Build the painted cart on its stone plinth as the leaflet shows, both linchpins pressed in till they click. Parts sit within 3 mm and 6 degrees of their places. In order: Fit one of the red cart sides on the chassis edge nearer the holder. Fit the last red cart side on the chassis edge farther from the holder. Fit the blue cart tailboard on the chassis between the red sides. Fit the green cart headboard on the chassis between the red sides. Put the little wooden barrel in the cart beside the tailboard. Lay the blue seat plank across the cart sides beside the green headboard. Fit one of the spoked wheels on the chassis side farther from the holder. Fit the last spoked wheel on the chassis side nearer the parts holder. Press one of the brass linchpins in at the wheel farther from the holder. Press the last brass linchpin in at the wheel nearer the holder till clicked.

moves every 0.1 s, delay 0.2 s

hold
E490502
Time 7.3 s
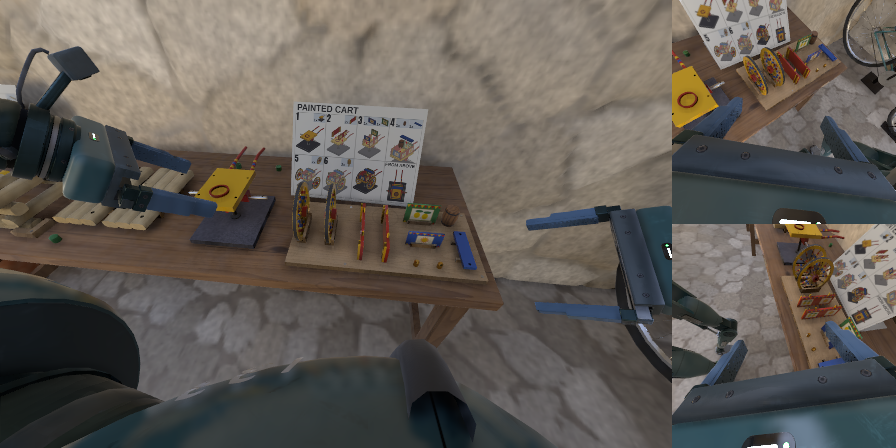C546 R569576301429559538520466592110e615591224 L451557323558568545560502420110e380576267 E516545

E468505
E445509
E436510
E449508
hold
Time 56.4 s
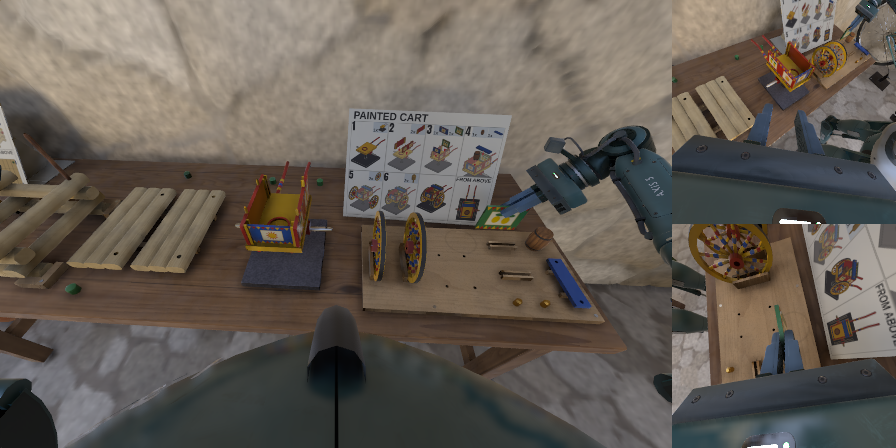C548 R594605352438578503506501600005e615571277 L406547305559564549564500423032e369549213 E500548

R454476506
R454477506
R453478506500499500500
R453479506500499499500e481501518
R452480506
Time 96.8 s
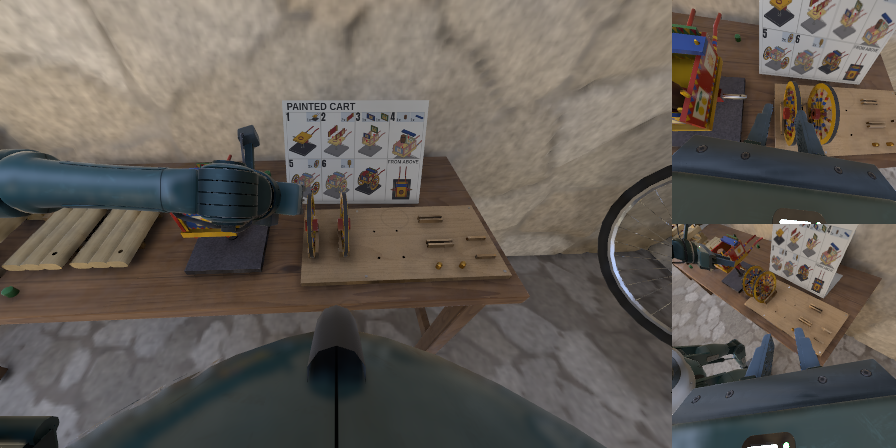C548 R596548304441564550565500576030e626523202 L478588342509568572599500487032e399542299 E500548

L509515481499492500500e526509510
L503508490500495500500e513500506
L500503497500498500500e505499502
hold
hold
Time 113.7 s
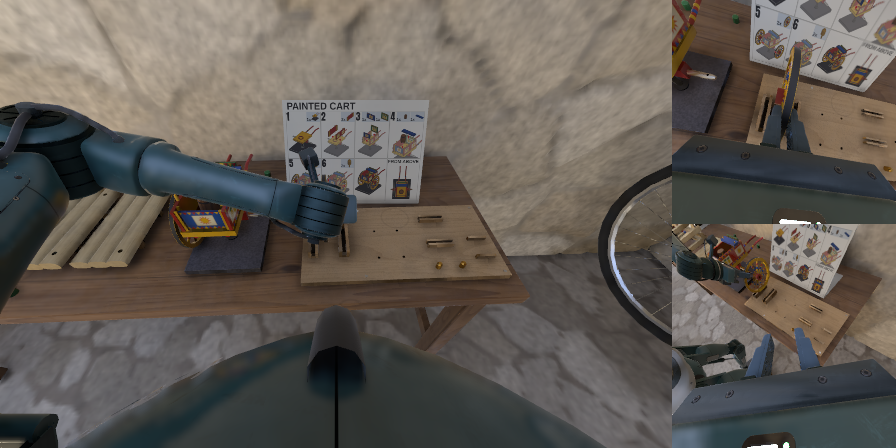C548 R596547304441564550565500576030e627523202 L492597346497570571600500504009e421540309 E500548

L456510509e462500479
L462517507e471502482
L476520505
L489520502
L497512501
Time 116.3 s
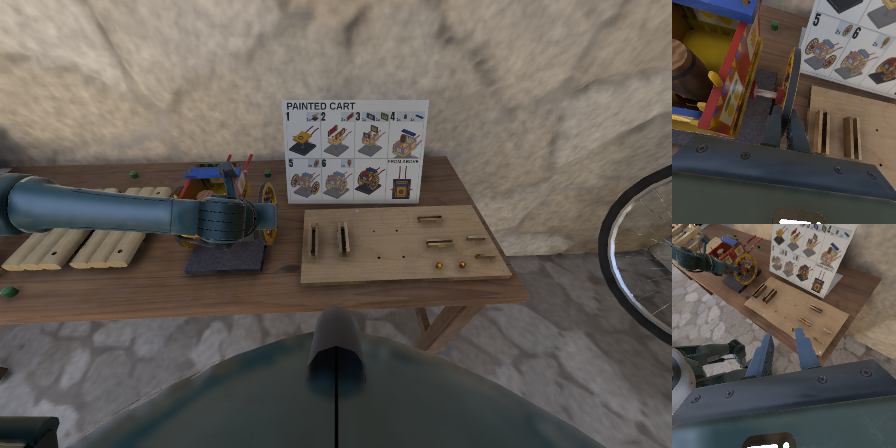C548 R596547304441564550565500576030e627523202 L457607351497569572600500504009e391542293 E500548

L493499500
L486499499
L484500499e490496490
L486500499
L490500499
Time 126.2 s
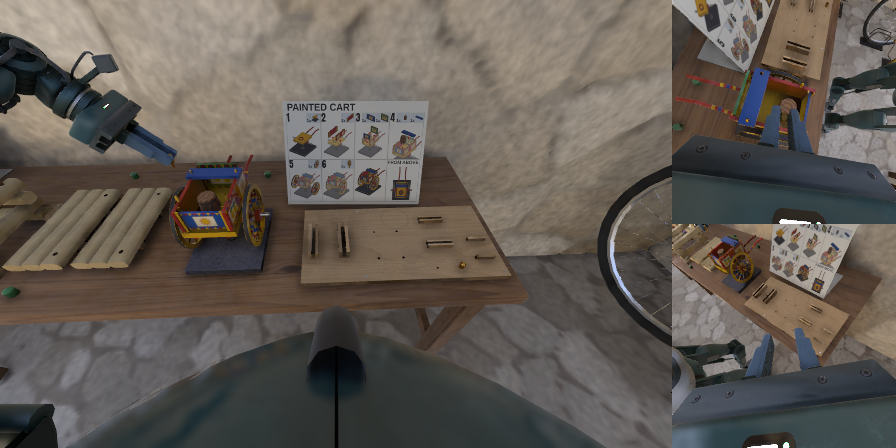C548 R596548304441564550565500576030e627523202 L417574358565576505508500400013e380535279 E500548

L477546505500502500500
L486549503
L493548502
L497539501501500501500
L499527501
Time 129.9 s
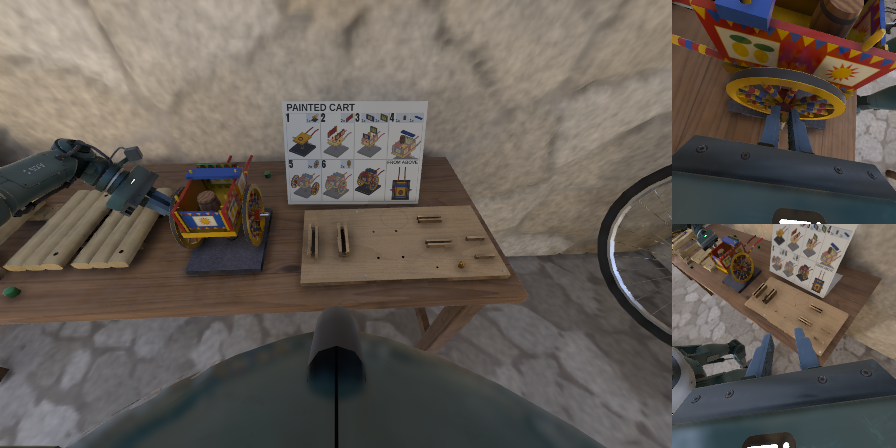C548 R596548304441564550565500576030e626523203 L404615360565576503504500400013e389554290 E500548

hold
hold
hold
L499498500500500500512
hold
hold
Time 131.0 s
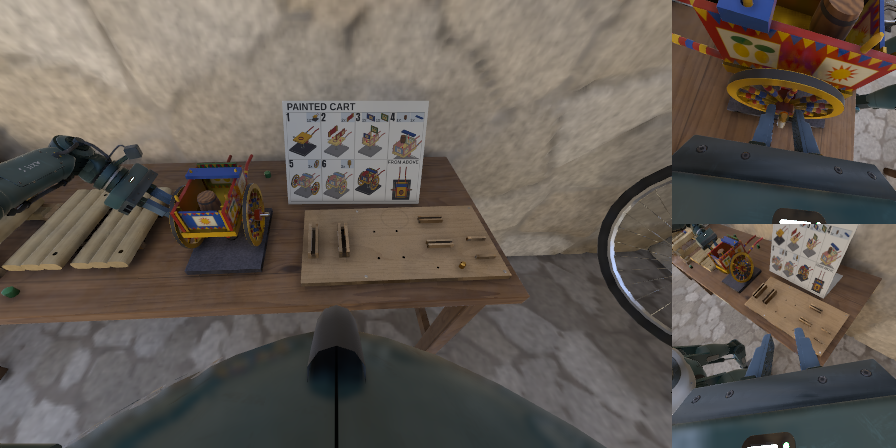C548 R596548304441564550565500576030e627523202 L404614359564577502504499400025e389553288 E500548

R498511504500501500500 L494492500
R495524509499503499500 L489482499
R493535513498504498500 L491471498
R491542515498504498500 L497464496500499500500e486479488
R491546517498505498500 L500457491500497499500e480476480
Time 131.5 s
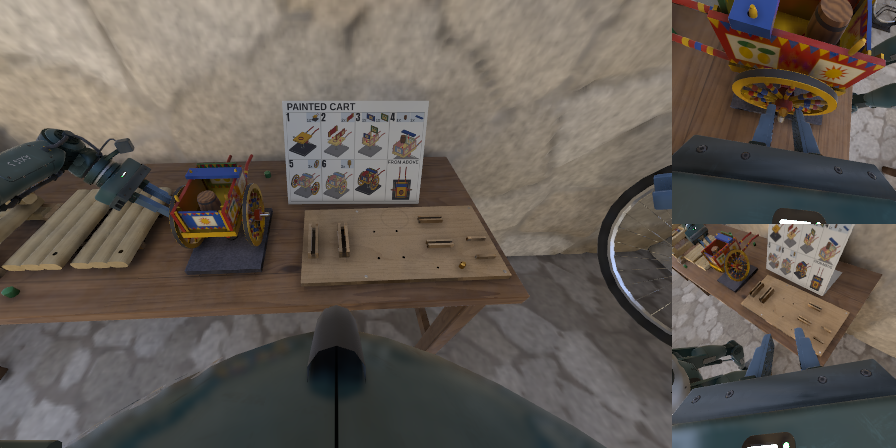C548 R595554307443565551567500574030e627523203 L401609359564577502504499400025e388551288 E500548

R491547517498505498500 L501454484500495498540
R490547517498505498500 L502455478501493498540
R490548517497505498500 L503459474501491498540
R491547517497505497500 L504460471501490497540
R491547517498506497500 L504462468501490496536
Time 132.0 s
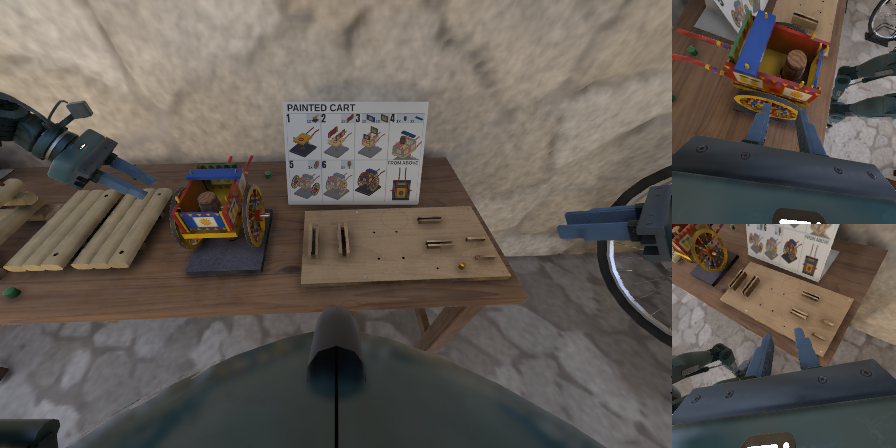C548 R589580316450569552573501569030e631523213 L401587351565575509513500401040e377541275 E500548

R491547517498506498500 L505464465501489496500
R491547517498505498500 L505465464501488496500
R491547517498505498500 L505467463501488496500
R491546516498506497500 L504469463501488496500e496507452
R492545516498506497500 L504470462501487496500e499510452
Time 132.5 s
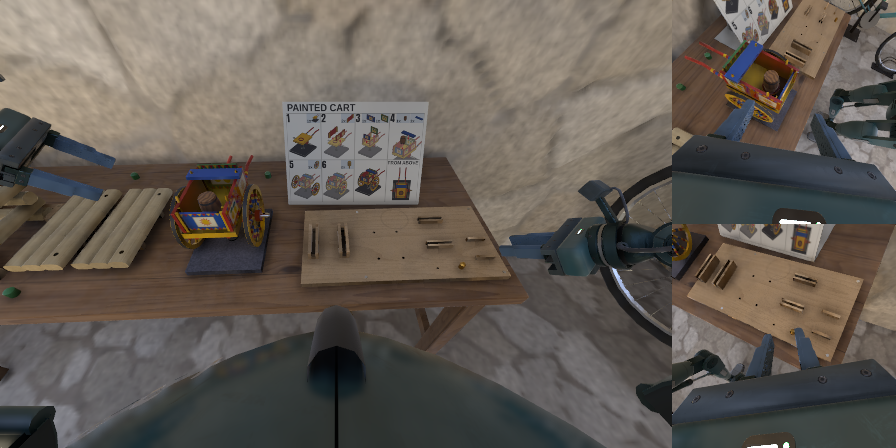C548 R584605325457573553579501562030e635532231 L403567333566571525534501406080e367538248 E500548

R493542515498505498500 L504471461501487496500e503511454
R494533512498504498500 L504473461501488496500e506512457
R496523508 L504477463501488496500
R498512504 L503484470501490497500
R500505501500501500500 L502491478500493498500
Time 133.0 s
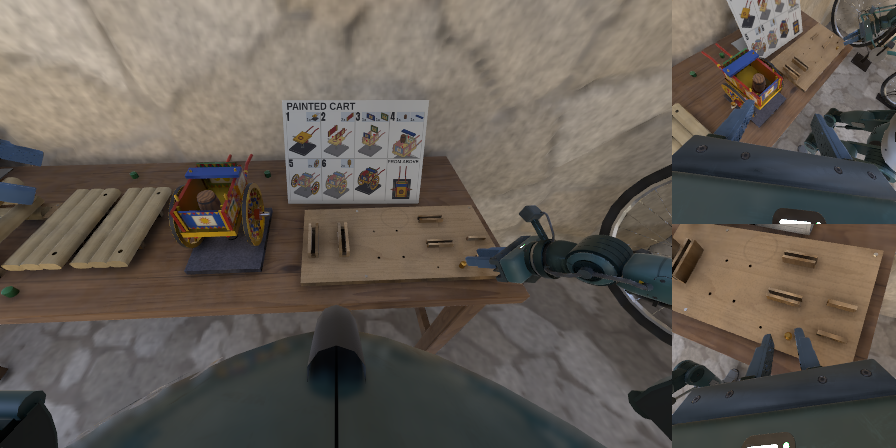C548 R579626332464576554584500555030e634550243 L405551313562566543556501417080e367543222 E500548

L501496489500497499500
R500499500
hold
hold
R499510504
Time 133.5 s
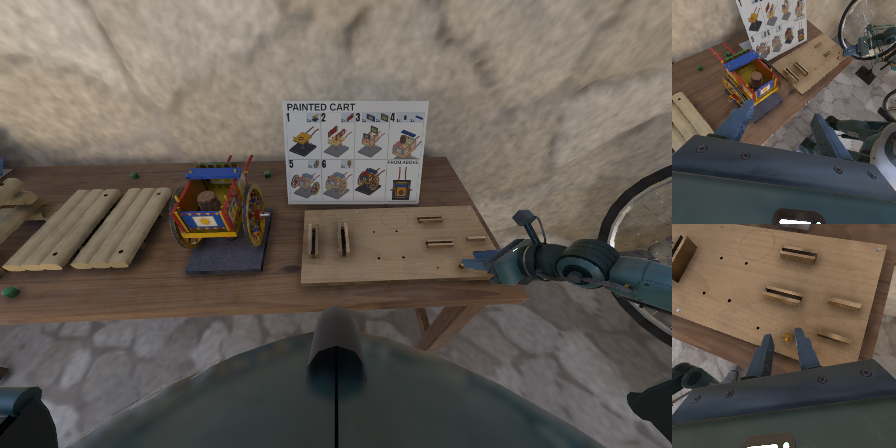C548 R579628332465576554584500554030e634553245 L406547305559564549564500423080e370546211 E500548

R497520507499500499500
R496523507
R497520506
R498512503
hold
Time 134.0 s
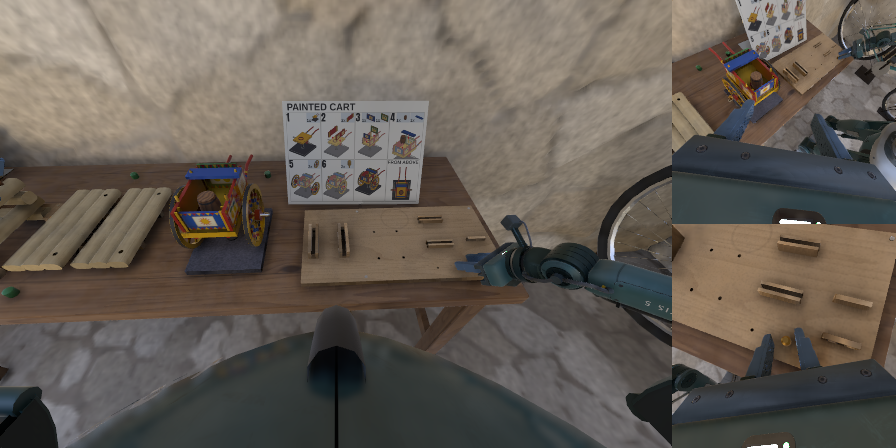C548 R578635335466577554584500554030e632558248 L406547305559564549564500423080e370546212 E500548

hold
R500500500500500500470
hold
hold
hold
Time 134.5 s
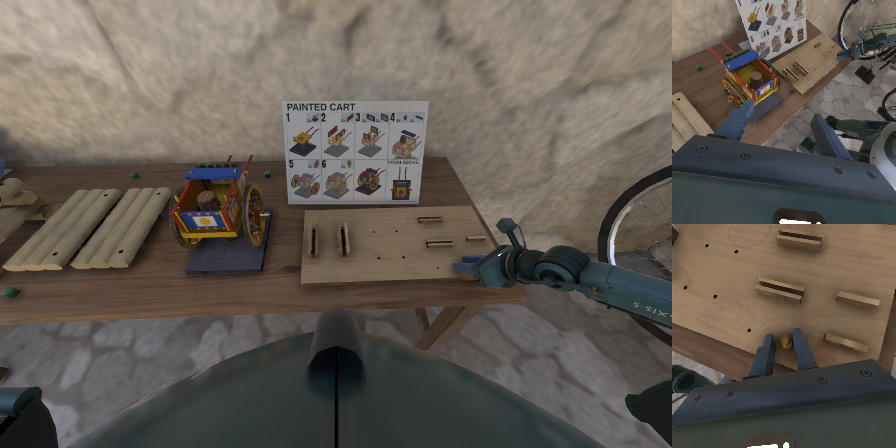C548 R577637336465577554584500554021e631560249 L406547305559564549564500423080e370546212 E500548

R500500500
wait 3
R500491500
R499480500
R494470501500498500500
R486466503500496500500
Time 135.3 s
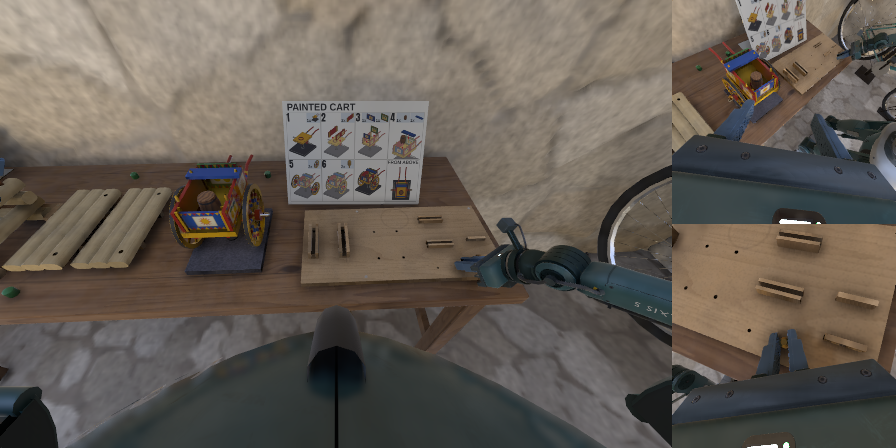C548 R577636335465577554584500554012e631559249 L406547305559564549564500423080e369546212 E500548

R473467506500494500500
R461471508500491500500e495505518
R454477509500489500500
R452481510500488501500
R450485510500488501500
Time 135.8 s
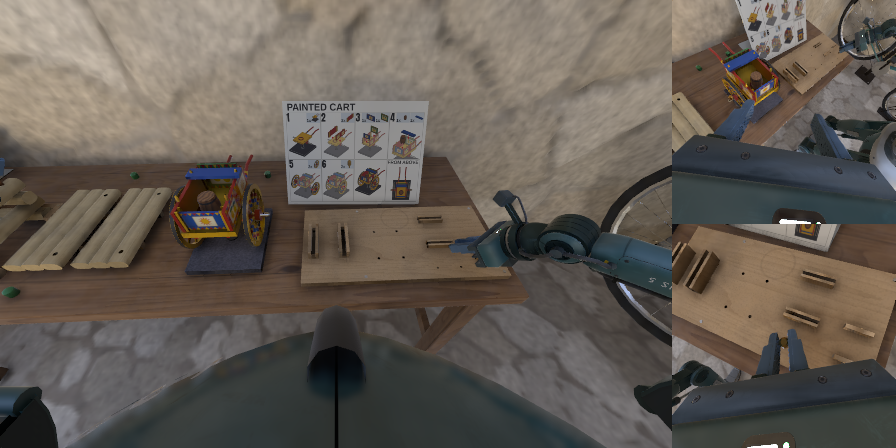C548 R567620338461577550579500561012e631557252 L406547305559564549564500423080e369546212 E500548

R449487510500488500500
R449489510500489500500
R450490511500489500500 L500500500
R449491510500488501500
R449492510500487501500e469507536
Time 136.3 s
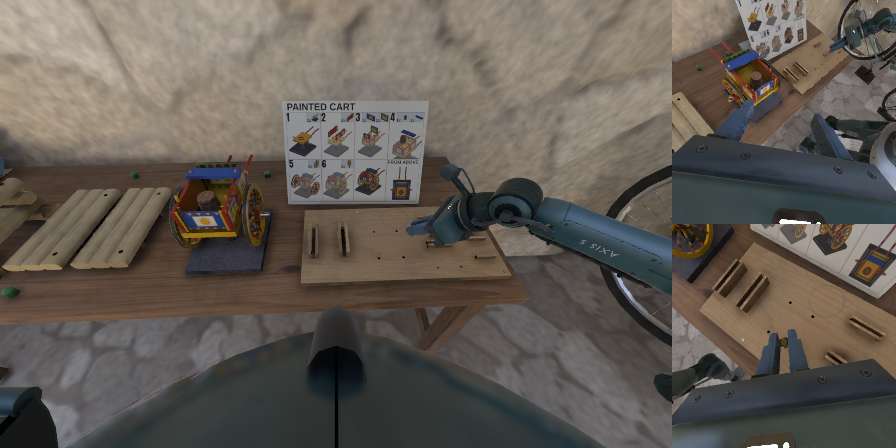C548 R540611343451577541564500577012e622566269 L406547305559564549564500423080e370546212 E500548

R449492510500488500500e467504536
R448492510501488500500
R448494510500488500500
R449495510500488500500
R449495510500488500500
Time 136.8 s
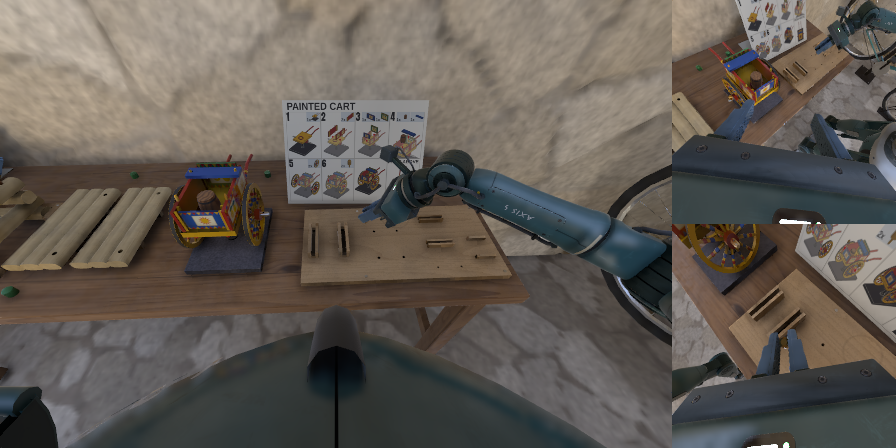C548 R512606349443577529544500590012e605570288 L406547305559564549564500423080e369546212 E500548

R449496510500488501500
R449497509500488501500
R450498509501488500500
R450498510501488500500
R450500510500488500500
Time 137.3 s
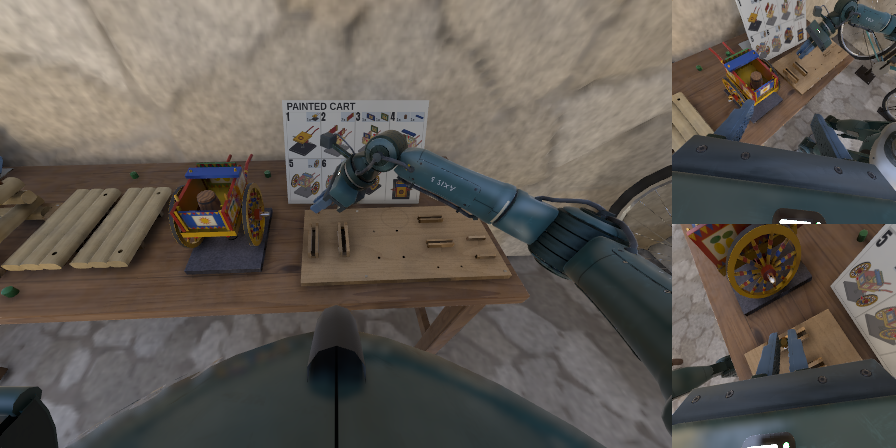C548 R485604354438577514523500597012e580570302 L406547305559564549564500423080e369546212 E500548

R451502510500488500500
R455504509500489501500
R466507506500492501500
R477508504501495500500
R490506503
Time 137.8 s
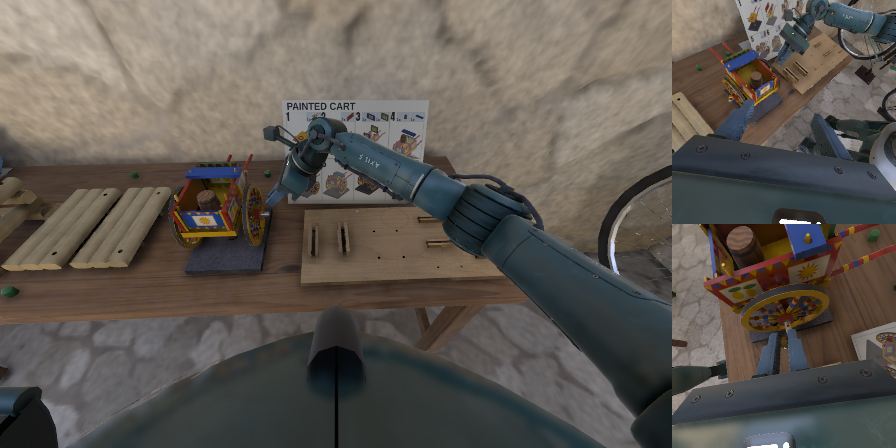C548 R459605359436577500500500600012e548564307 L406547305559564549564500423080e369546212 E500548

hold
R501500501
hold
hold
R500503500499500500500
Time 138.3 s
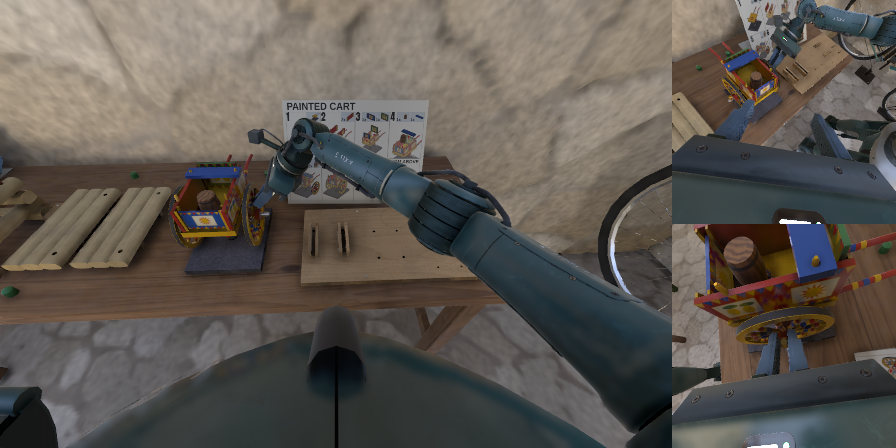C548 R452607360436577498495499600012e538562306 L406547305559564549564500423080e369546212 E500548

R500506500
R499507500
R499507500500501500500
R499505500
R500503500
R500503500
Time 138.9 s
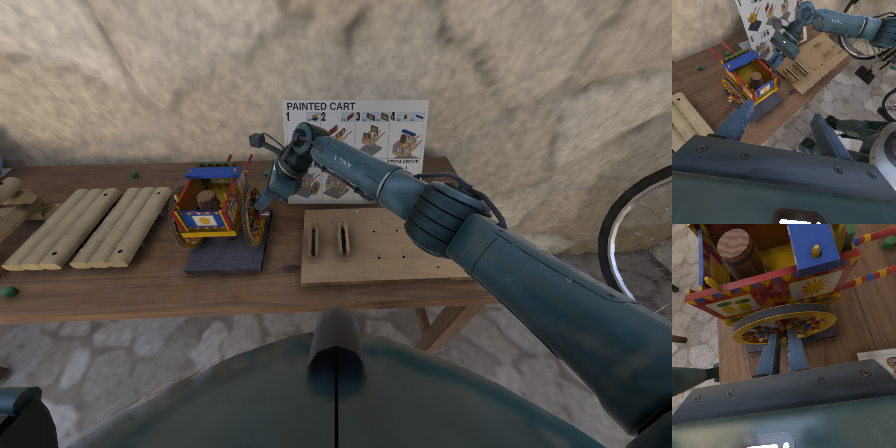C548 R452610361436577497496500600012e537562305 L406547305559564549564500423080e369546212 E500548

R500503500
R500504500
R500505500
hold
hold
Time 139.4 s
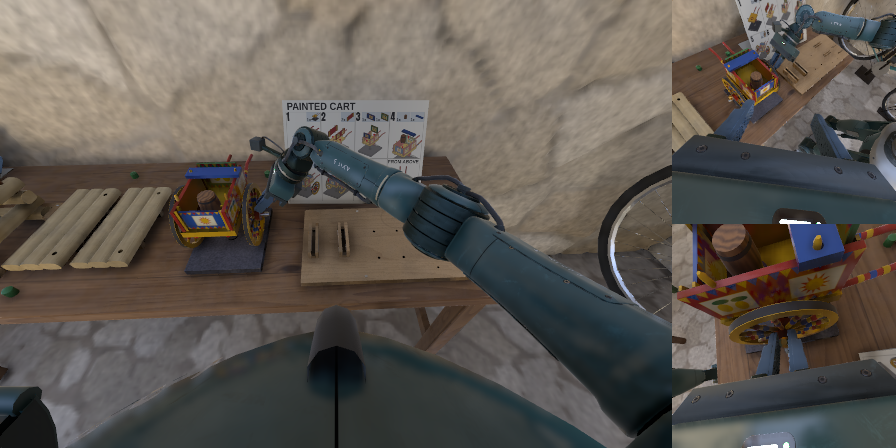C548 R452611361436577497496500600012e536563305 L406547305559564549564500423080e369546212 E500548

hold
R501506500
R501510500
R501512500
R501514500
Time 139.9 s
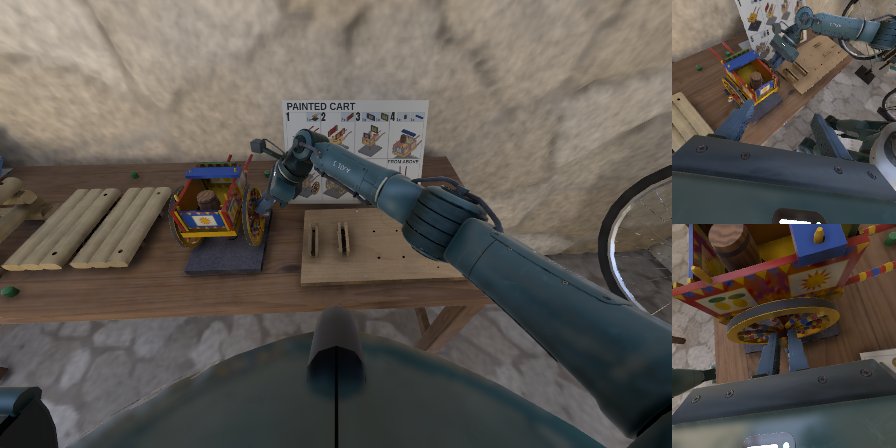C548 R452613361436576498496500600012e536563305 L406547305559564549564500423080e369546212 E500548

R501517500
R501517500
hold
R501517500
hold
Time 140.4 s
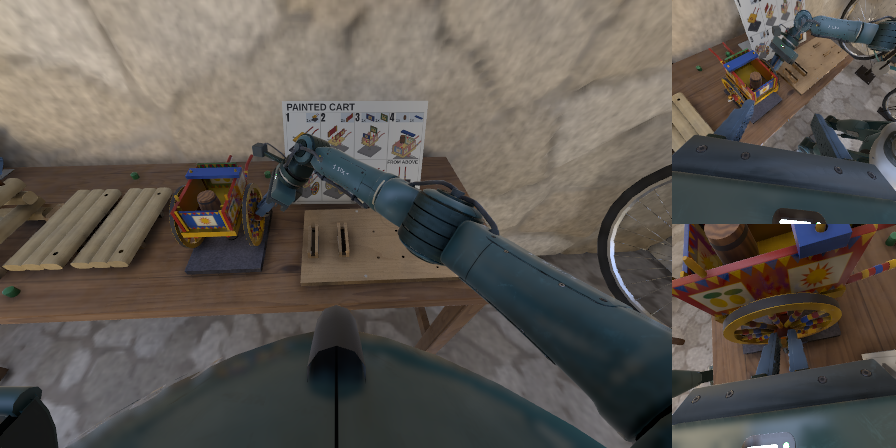C548 R451614361434575498496499600013e534564305 L406547305559564549564500423080e369546213 E500548

hold
R501512500
R501508500
R501503500
R501499500
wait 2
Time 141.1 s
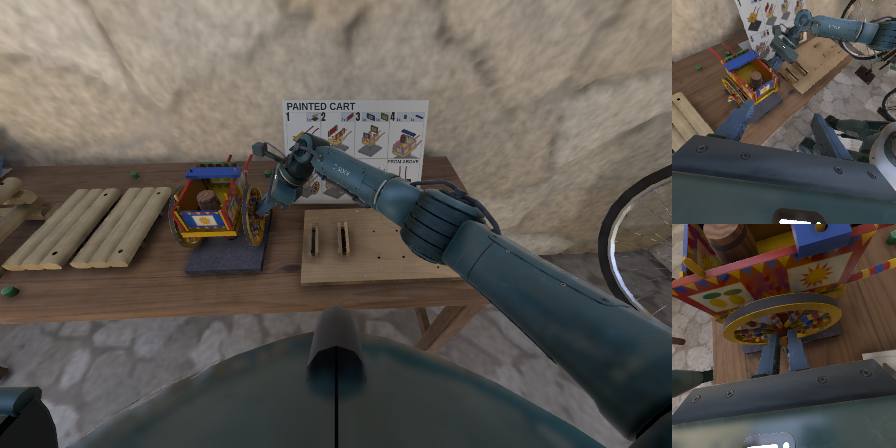C548 R452614361435576498496500600012e536564305 L406547305559564549564500423080e369546212 E500548

hold
hold
R501498500500500499512
hold
hold
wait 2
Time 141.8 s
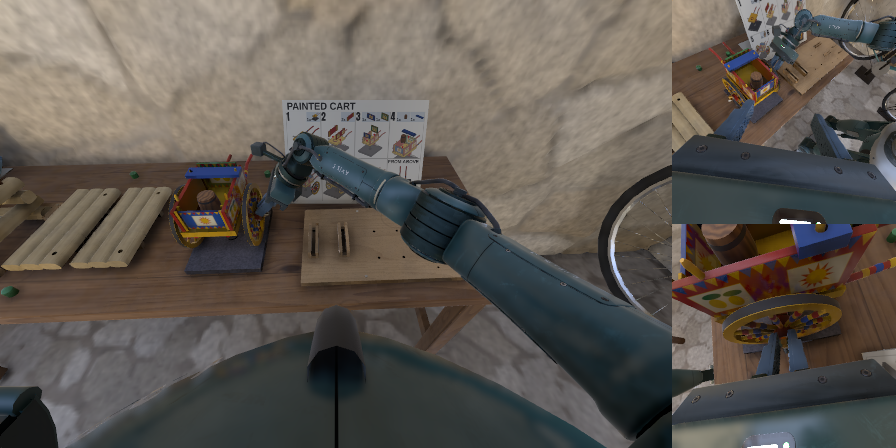C548 R452614360436577498496500600012e536564304 L406547305559564549564500423080e370546212 E500548

R501499500
hold
hold
hold
R507491500
R515483500500501500540
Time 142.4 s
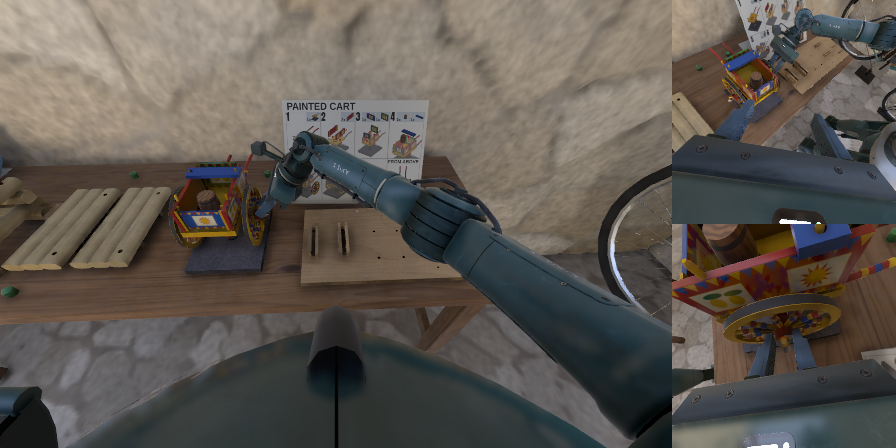C548 R452614360436577498496500600024e536564305 L406547305559564549564500423080e369546212 E500548

R525479498500504500540
R533478493500507501540
R540477490500509501540
R543475488500510502534
R544473487500511502500
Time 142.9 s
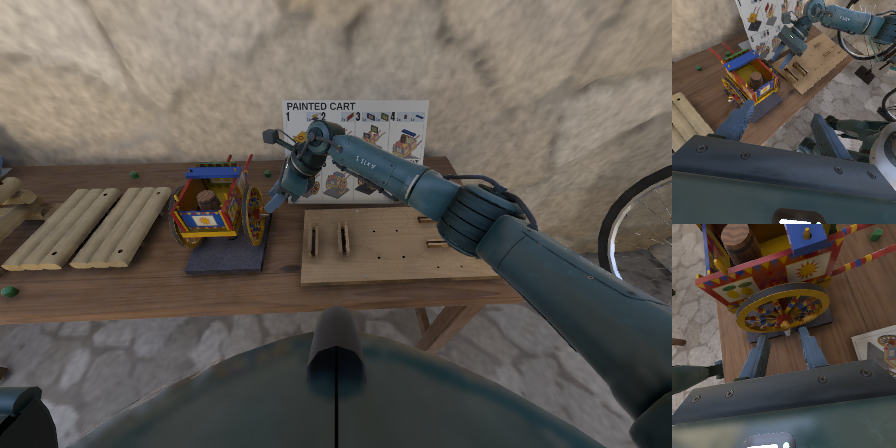C548 R462606359436577502502500600046e553565307 L406547305559564549564500423080e370546212 E500548

R543473487499511501500
R542474488499510501500
R540476489500509501500e541497486
R533480491500508501500
R523486494500506501500
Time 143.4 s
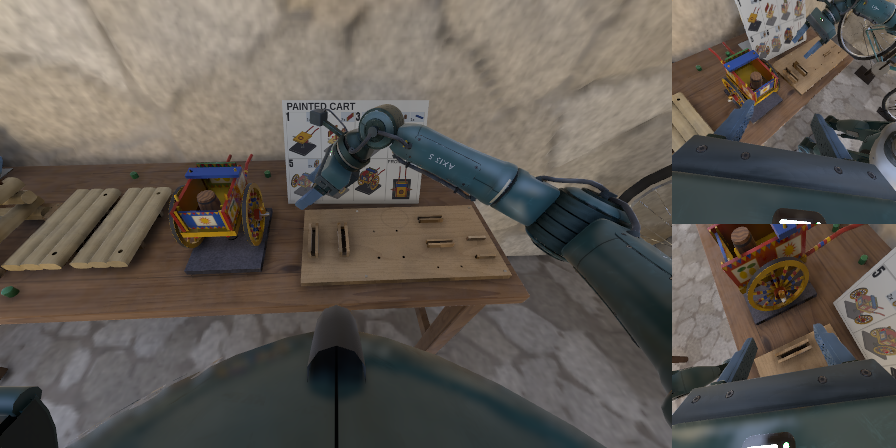C548 R485592353436575514522500598080e583564304 L406547305559564549564500423080e369546212 E500548

R511493497
hold
hold
hold
hold
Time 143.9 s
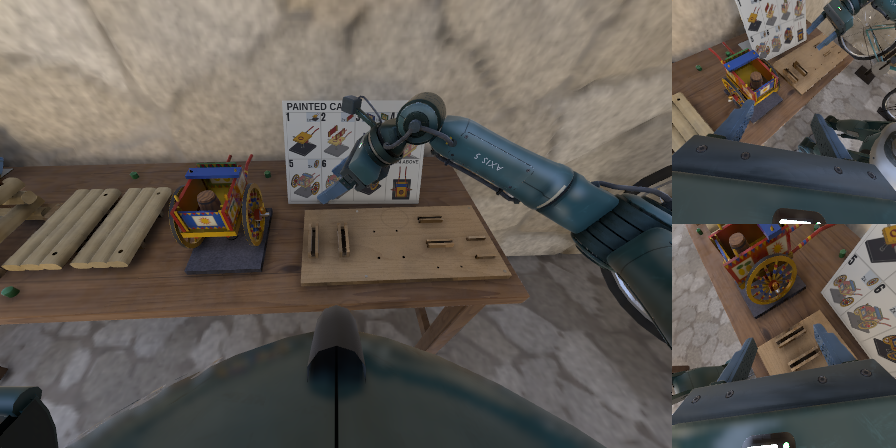C548 R496586350436574520530500595080e593563299 L406547305559564549564500423080e369546212 E500548

hold
hold
hold
hold
hold
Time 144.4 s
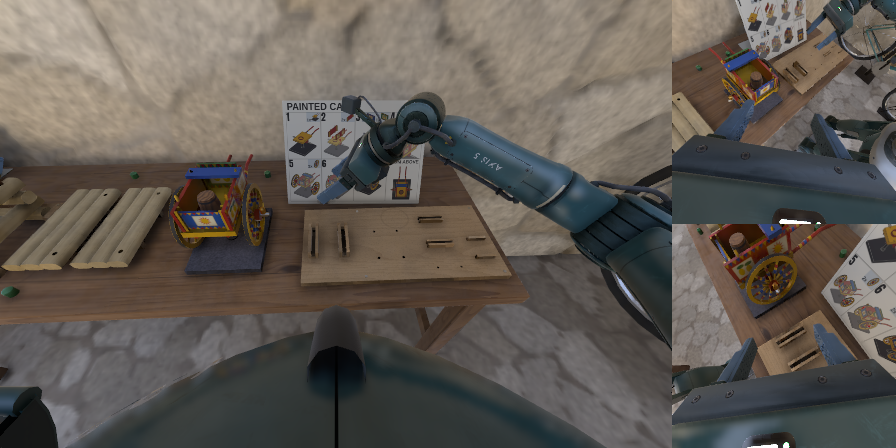C548 R496586350436574520530500595080e593563299 L406547305559564549564500423080e369546212 E500548

hold
